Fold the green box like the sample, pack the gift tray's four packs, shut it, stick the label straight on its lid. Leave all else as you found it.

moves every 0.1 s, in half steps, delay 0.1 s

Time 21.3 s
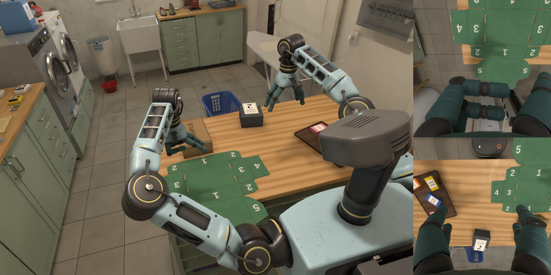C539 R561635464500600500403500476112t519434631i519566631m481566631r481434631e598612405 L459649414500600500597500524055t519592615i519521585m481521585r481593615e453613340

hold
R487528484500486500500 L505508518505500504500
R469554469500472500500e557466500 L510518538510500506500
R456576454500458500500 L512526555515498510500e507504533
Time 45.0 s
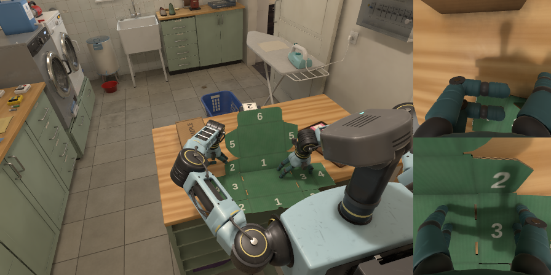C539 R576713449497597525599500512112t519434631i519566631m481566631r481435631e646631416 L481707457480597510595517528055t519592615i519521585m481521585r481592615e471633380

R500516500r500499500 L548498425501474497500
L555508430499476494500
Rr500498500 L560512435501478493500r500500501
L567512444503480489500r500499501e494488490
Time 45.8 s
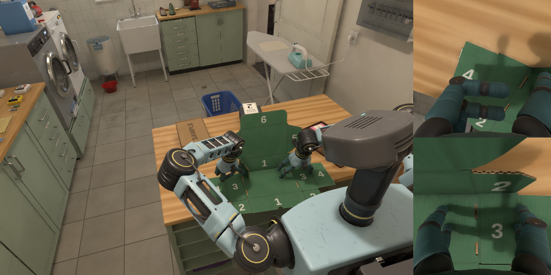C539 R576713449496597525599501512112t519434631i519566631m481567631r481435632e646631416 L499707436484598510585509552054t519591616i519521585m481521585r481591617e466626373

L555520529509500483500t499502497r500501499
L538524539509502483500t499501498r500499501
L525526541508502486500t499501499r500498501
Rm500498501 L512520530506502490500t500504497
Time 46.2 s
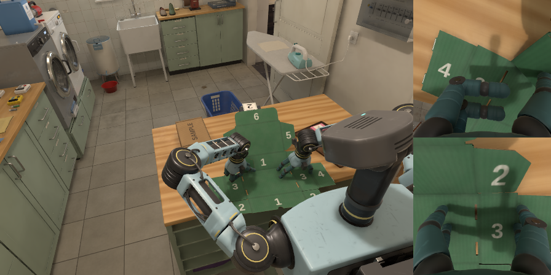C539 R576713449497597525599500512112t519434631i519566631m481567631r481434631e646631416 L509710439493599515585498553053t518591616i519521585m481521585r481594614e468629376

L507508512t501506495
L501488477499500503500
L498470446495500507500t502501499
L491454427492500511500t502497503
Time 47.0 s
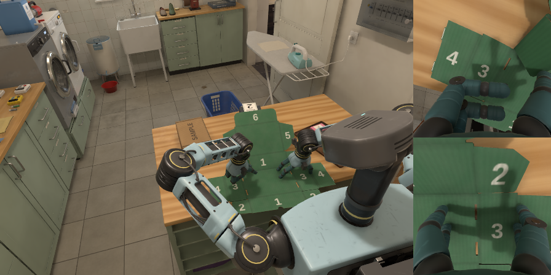C539 R576713449497597525599500512112t519434631i519566631m481567631r481433631e646631416 L508702429490599514586501552051t520588618i519521585m481521585r481591616e463623368

L478452473493504508500t499504497
L487472484
Rr500501500
hold
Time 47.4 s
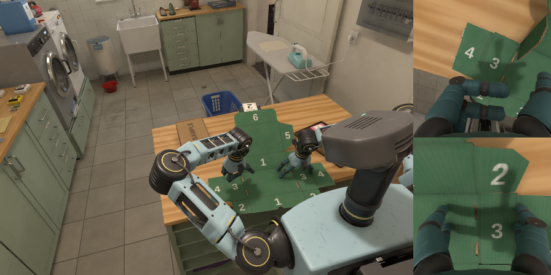C539 R576713449497597525599500512112t519434631i519566631m481566631r481433631e646631416 L505694425486598511587506550054t519592615i519521585m481521585r481591616e462621365

hold
hold
Rm500496502
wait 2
Rr500501501 L499502503
hold
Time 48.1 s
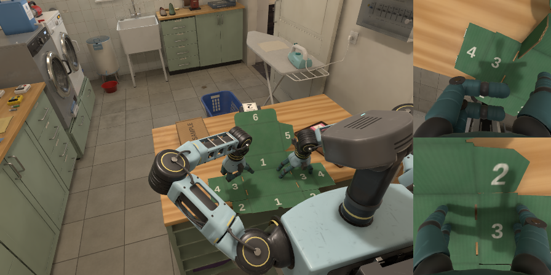C539 R576713449497597525599500512112t519434631i519566631m481567631r481433630e646631416 L505694425486598511586507550054t519592615i519521585m481521585r481591616e462620365

Rr500502501 L499502503
hold
Rm500495502
Rr500502501
hold
B498496505
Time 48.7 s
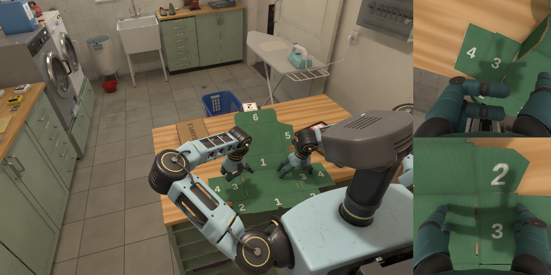C539 R576713449497597525599500512112t519434631i519566631m481567631r481433631e646631416 L504694425486598511586507550054t519592615i519521585m481521585r481591616e462621365

B491486517
Rr500502501 B483473533
Rm500494502 B477464545
Rm500492503r500504502 B476461547
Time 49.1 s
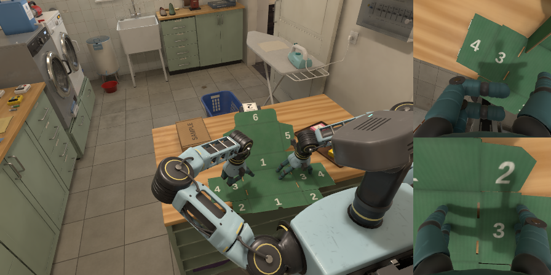C539 R575714446495597525598500520112t519434631i519566631m481568630r481431630e649631419 L506694415485599509582507557054t519592615i519521585m481521585r481591616e470620351

Rm500492503 B478466540
Rm500492503r500506503 B486478526
Rr500507503
Rr500508503
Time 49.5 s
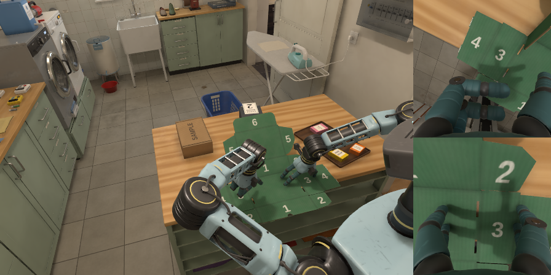C539 R578713441493596525596499529112t519434631i519566631m481566631r481430630e651631421 L512693405484598508576507564054t519592615i519521585m481521585r481591616e479621339

Rr500509503
Rr500509503
Rm500491503r500509503
Rm500490503
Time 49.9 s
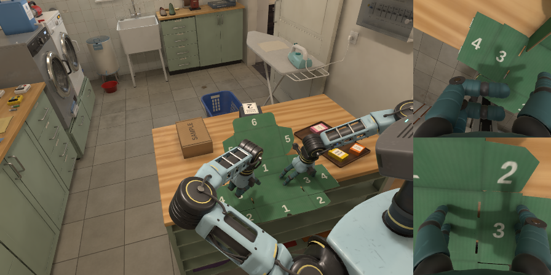C539 R577714442492597524596500529112t519434631i519566631m481569630r481432630e652631421 L511694406484598508577507564054t519592615i519521585m481521585r481591616e479621340

Rm500489503r500510504
hold
Rm500489504r500511504
hold
Rm500488504r500512504
Rm500488505r500513505
Rm500487505
R500500500500500500500r500514505
R500504500m500486505 L515510473497500495500
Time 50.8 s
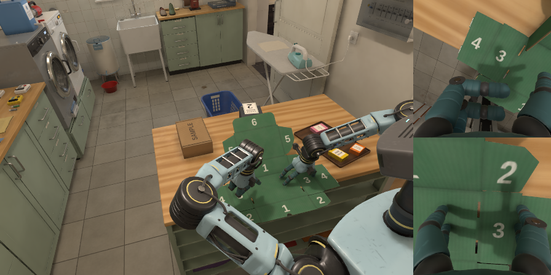C539 R577714442492597524596500529112t519434631i519566631m481568630r481432630e652631421 L511694406484598508577507564054t519592615i519521585m481521585r481591616e479621340

R500508500r500514505 L536526437494498485500
Rm500485505 L553538402490498478500
L562544385487498473500
L565548379486498471500e468528451
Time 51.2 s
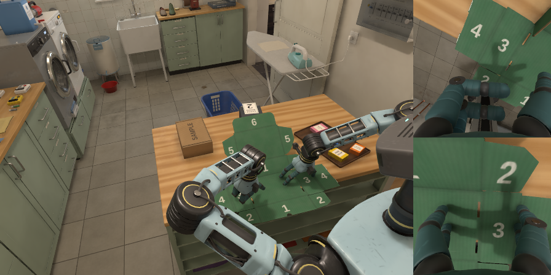C539 R577713442492597524596501529112t519434631i519566631m481568630r481433631e652631421 L516698396492600505577503564054t519592615i519521585m481521585r481591616e475623334

Rm500484505r500513504 L567550378485496469500e470530450
L574554386482486469500e477532467
Rm500483505 L580560398475472468500e486536492
L586568413472458470500e494538515
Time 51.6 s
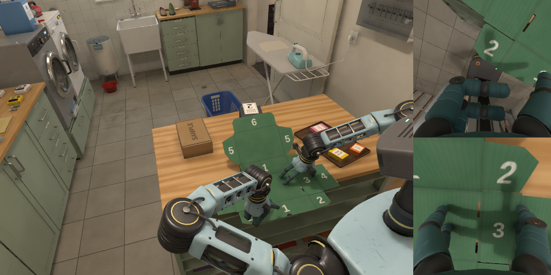C539 R577713442492597524596501529112t519434631i519566631m481568630r481434631e652631421 L526705379506600499575497566054t519592615i519521585m481521585r481591616e471627329

Rm500482505 L588576428470450471500e502542533
L581588448480450477500e504550539
Rm500482505 L569598473494456485500e504562544
R502514499m500481505r500514503 L547586506510468494500e506556540
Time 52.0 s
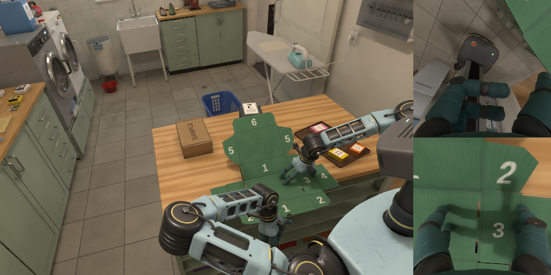C539 R577713442492597524596501529112t519434631i519566631m481568630r481433631e652631421 L540717367522597488556497582054t519592615i519521585m481521585r481591616e471633332

R500518500 L523564537522480499500
R502520499 L507526546
Rm500480506 L498490538
Rr500515505 L497464523503502498500
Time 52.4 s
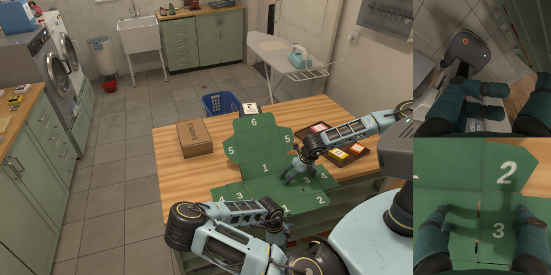C539 R577714442492597524596501529112t519434631i519566631m481568630r481433630e652632421 L545728371525597499544490589054t519592615i519521585m481521585r481591616e472640338

Rm500479506 L495450512498506497500
L490446515501512497500t500503497
Rm500478506 L483446519505518497500t500506494
L473452533519530501500t500509492
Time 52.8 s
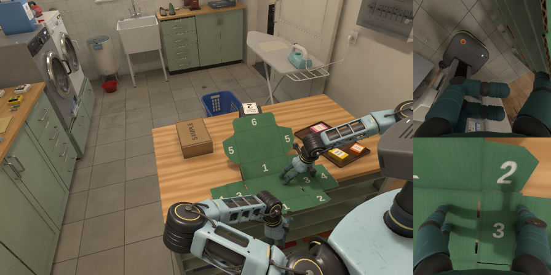C539 R577714442492597524596501529112t519434631i519566631m481568630r481433630e652632421 L544722372527596498546489588051t519589618i519521585m481521585r481591616e471638336

L463460548531540506500t500509491
Rm500477506 L451464564537548514500t500506494
Rm500477507r500516506 L444466577537552521500t500503497e501478490
L442466585524554523500t501502498e513472516
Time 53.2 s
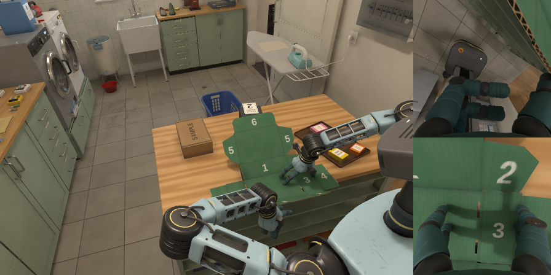C539 R577714442492597524596501529112t519434631i519566631m481568630r481433630e652632421 L539715379524597505563480575056t518593614i519521585m481521585r481591616e470636331

Rm500476507 L442464589507552526500t501499501
Rr500517505 L445466590496546525500t502499501
Rr500517505 L449474586490538524500t503498502
Rm500476506 L457484579489532522500t505497503
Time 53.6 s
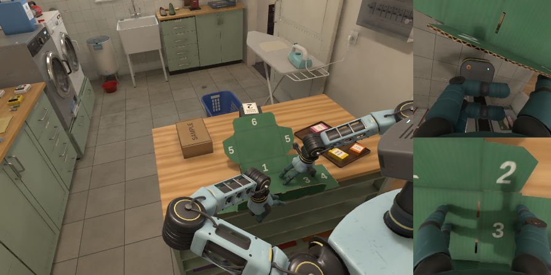C539 R577714442492597524596501528112t519434631i519566631m481567631r481433631e652632421 L530710392513599507585485551054t517592615i519521585m481521585r481591616e473631336

Rr500518505 L462496572489526522500t506497502
Rm500475506 L471504562491522521500t505498501
L476510552495518519500t504501498
L485512538494512515500t501503497
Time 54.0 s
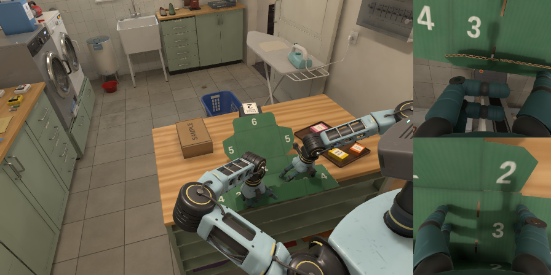C539 R577714442493597524596500528112t519434631i519566631m481567631r481433631e652632421 L523708405500600500594500533053t521591616i519521585m481521585r481591616e480630348

Rr500519505 L490510526497508511500t498503497
L494508517t496500500
Rm500474506 L498508513t497497503
Rr500519505 Lt499495505
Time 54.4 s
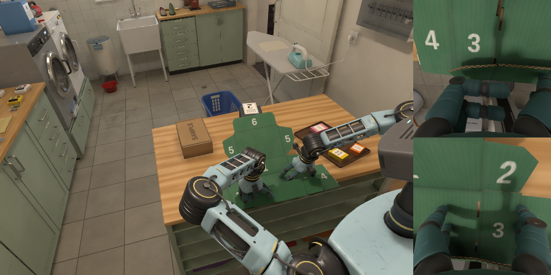C539 R577714442492597524596501528112t519434631i519566631m481568631r481433631e652632421 L521709408496600499596504527055t517593614i519521585m481521585r481591616e482631350

Rm500473506 L500508504t503493507
Lt507491508
Rr500520505 Lt511493505
Rm500472506r500520506 Lt511494504
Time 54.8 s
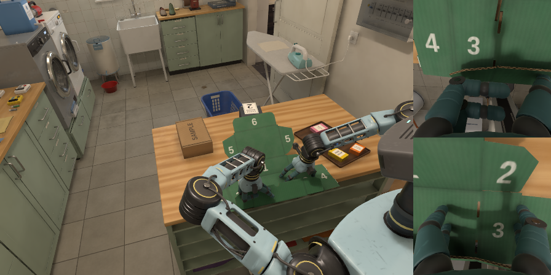C539 R577714442492597524596500528112t519434631i519566631m481567631r481433631e652632421 L521709409497600500596503526053t516591616i519521585m481521585r481591616e482631350

Lt511496501
R499520498r500520506 Lt508497500
Rm500473506 Lt503497501
Lt498499501
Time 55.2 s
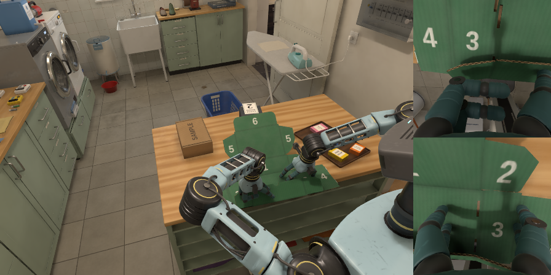C539 R577713442492597524596501528112t519434631i519566631m481566631r481434631e652632421 L521709409496600500597504526053t524590616i519521585m481521585r481591616e482631350

Lt493502498
Lt489504497
Rm500472506 Lt489502498
Lt492500500
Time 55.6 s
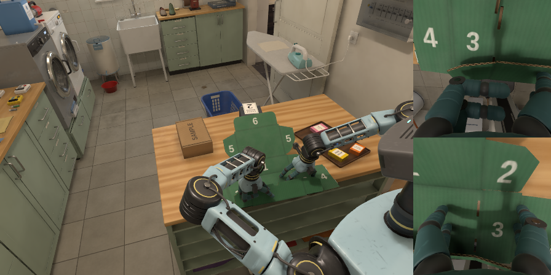C539 R577713442492597524596501528112t519434631i519566631m481567631r481434631e652632421 L521709410496600500596504527056t515593614i519521585m481521585r481591616e482631350

Lt499497503
Lt509496504
Lt511494506
L502500487499494498500t511494505
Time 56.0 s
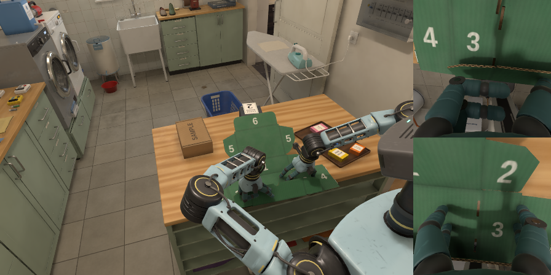C539 R577713442492597524596501528112t519434631i519566631m481567631r481434631e652632421 L521709410495600499596505527056t513593614i519521585m481521585r481591616e482631351

L508494473502484492500t510490506
L516492455506474485500t510490506
L527494437506468478500t508493504e463492443
R499518498 L537502422509464475500t502500501
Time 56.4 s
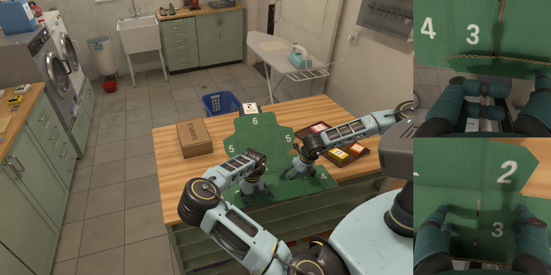C539 R577713442492597524596501528112t519434631i519566631m481567631r481434631e652632421 L522708406499600501595501532049t523587618i519521585m481521585r481591616e480631347

R499516498m500471507 L545512416510462474500t494501501
L551524410512458473500t490502500
Rr500519505 L555534405515456473500t489505496
L547530421511464478500t494506495
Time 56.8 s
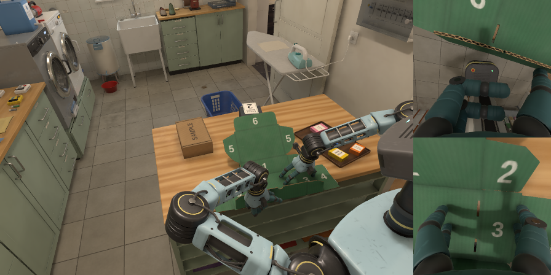C539 R577713442492597523596501528112t519434631i519566631m481567631r481434631e652632421 L529710394512599509586486550049t521587619i519521585m481521585r481591616e473631336

L532520450506478485500t500504496
hold
Rm500470506 Lt503500500
hold
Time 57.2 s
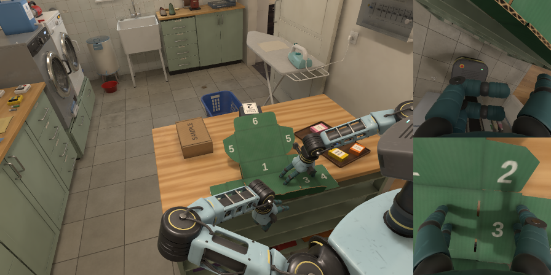C539 R577713442492597524596501528112t519434631i519566631m481567631r481434631e652632421 L535713384519597516575475561054t517592615i519521585m481521585r481591616e470634329

hold
L461492504494516515500
L423484509491534528500
Rr500518504 L393476514487548539500
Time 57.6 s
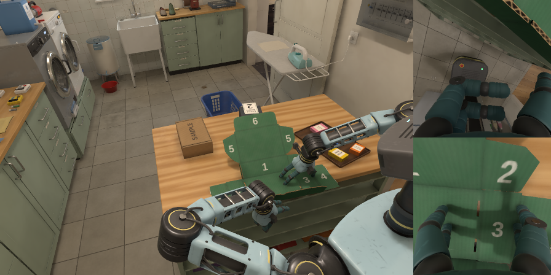C539 R577713442492597524596501528112t519434631i519566631m481567631r481434631e652632421 L532713385516598514578479559054t518592615i519521585m481521585r481591616e470633328

L383474515485552543500e504474495
Rm500470505 L377474514484552545500e505474497
L375474510484546545500e503478494
L373476502489536545500e495496480
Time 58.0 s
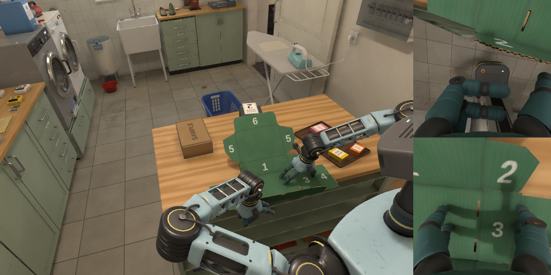C539 R577713442493597524596500528112t519434631i519566631m481567631r481434631e652631421 L515710386499600506592499538054t518592615i519521585m481521585r481591616e470631327

L378476499494526542500e491506471
Rm500470506r500519505 L407476518502520536500e496500484
L442478544507516526500
Rm500469506r500519506 L473478566511516516500
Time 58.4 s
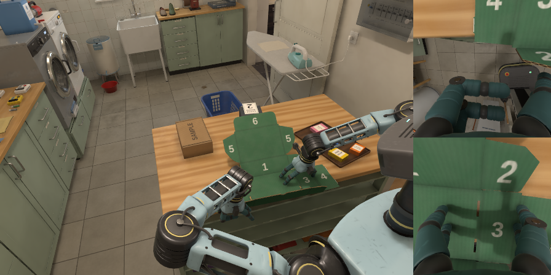C539 R577713442493597524596500528112t519434631i519566631m481566631r481434631e652631421 L496706387478597504595521522054t518592615i519521585m481521585r481591616e469630324

L494480579515516510500
L507488586516518505500
L516496590519520501500
L527502590519520496500t501502498
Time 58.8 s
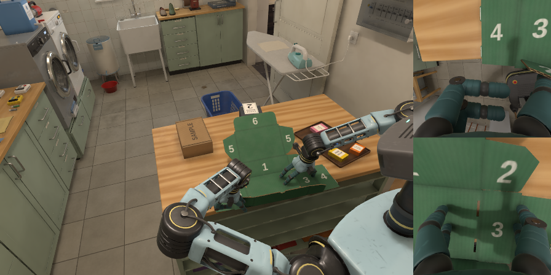C539 R577713442492597524596501528112t519434631i519566631m481566631r481434631e652632421 L493703401471595514595527514053t518591616i519521585m481521585r481591616e472629331

L536506585516520491500t502503497
L551506575511518487500t503504496
Rm500469507 L564508561506516483500
L573510537503512480500t501502498e519504538
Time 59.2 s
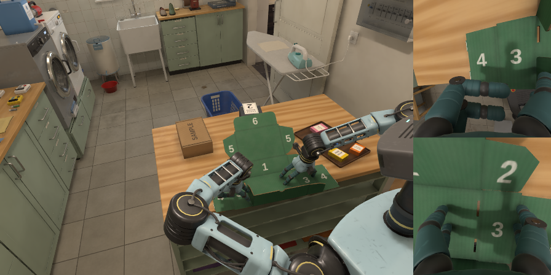C539 R577713442492597524596501528112t519434631i519566631m481566631r481434631e652632421 L498703413476594523597523506055t519593614i519521585m481521585r481591616e474630337

L574512514502508478500t499501499r500501499
L565516489502506478500t498500501r500500501
L552518473500506479500t498499501r500498502
Rm500468506 L531514474r500498502
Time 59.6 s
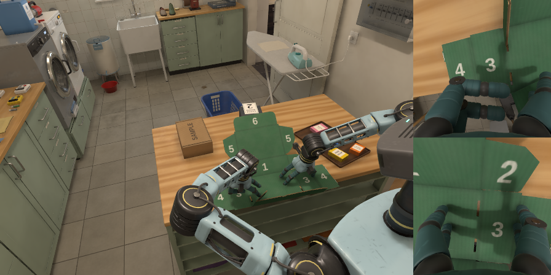C539 R577713442492597524596501528112t519434631i519566631m481566631r481434631e652632421 L510705417488596525599512501056t519594613i519521585m481521585r481589617e476631342

R499516498 L511504487500500491500r500501499
L489484513500486500500r500504497
L473462533500472504500r500506495
L476436534497464504500r500507494
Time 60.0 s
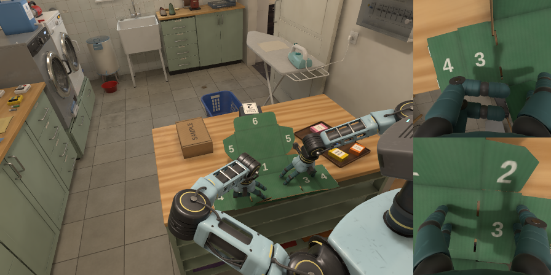C539 R577713442493597524596500528112t519434631i519566631m481566631r481434631e652632421 L513705415493597525600507503054t518592615i519521585m481521585r481589618e476631341

L489420522496464500500r500508492
L499426510496472497500r500503497
L504446503495482496500r500499500
Rr500519505 L503470501498490497500r500498502
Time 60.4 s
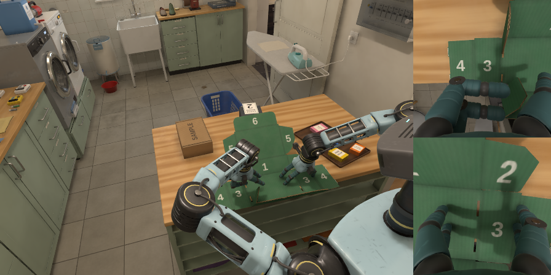C539 R577713442493597524596500528112t519434631i519566631m481566631r481434631e652631421 L511694419488597522598507521054t518592615i519521585m481521585r481594613e478627343

hold
hold
Lr500499501
Lr500499501
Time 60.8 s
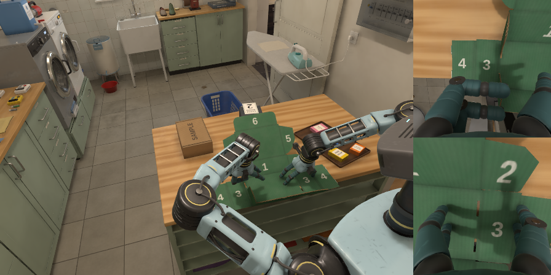C539 R577713442493597524596500528112t519434631i519566631m481566631r481434631e652631421 L511691419489597521597506524054t518592615i519521585m481521585r481593614e478626343

hold
hold
R499516498502496499500
R498516497502492499500
R498516492503490501500
